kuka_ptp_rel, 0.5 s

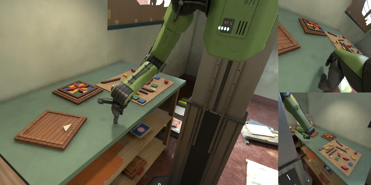R joints -23 25 109 -113 142, 195 -372 49, 3 -2 -100, -73 -68 -1, 17, tips 17 24 106, 17 70 108, 6 43 74, -10 40 66. Torso joints 870. Base. Camera 722 91 572, -74 -48 -47, -58 81 9

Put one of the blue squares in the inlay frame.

PTP_REL {A1 -0.21, A2 0.00, A3 0.16, A4 0.03, A5 0.09}
GRIP(17.5)
SET_base({forward 0.0, left 0.0, turn_left -7.99})
